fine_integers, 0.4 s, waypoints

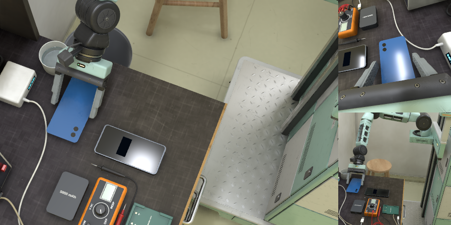R 644 324 25, -1 72 -69, 100 0 0, 83. Camera 354 689 1161, 7 -35 -93, -94 -35 6
64422,32440,2512,-17424,-17478,-7375,8324

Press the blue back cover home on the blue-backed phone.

64403,33362,3734,-17796,-17853,-6959,4324
